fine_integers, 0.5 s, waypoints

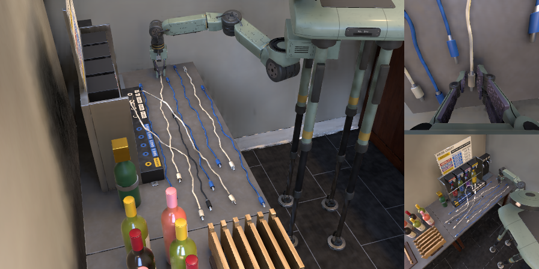R 819 -254 803, 1 -4 -100, 98 19 0, 21. Base. Camera 381 1640 1924, 10 -78 -62, -99 -10 -3
81859,-25448,80339,19743,23984,-420,2143,0,0,0

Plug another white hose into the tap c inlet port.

81855,-25448,80035,19737,23981,-412,43,-19,-6,1
